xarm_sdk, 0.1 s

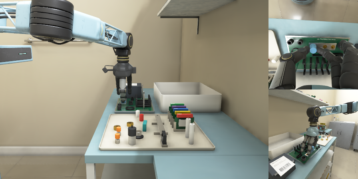R 644 241 60, -1 5 -100, -12 99 5, 19, tips 0 -22 176, 30 95 176, 0 20 178, -30 99 175. Camera 830 -856 321, -12 97 -20, 99 12 0
arm.set_servo_cartesian([644.1, 241.1, 59.8, 177.0, -0.1, -173.3])
arm.set_gripper_position(107)
arm.move_thumb(0.0, -22.4, 176.0)
arm.move_index(30.3, 94.9, 176.1)
arm.move_middle(0.0, 20.1, 177.9)
arm.move_ring(-30.3, 99.2, 174.9)

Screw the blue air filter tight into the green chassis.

arm.set_servo_cartesian([644.0, 241.2, 59.7, 177.0, -0.1, -161.8])
arm.set_gripper_position(113)
arm.move_thumb(0.0, -23.0, 175.8)
arm.move_index(30.3, 95.6, 176.1)
arm.move_middle(0.0, 20.6, 177.7)
arm.move_ring(-30.3, 99.1, 175.1)
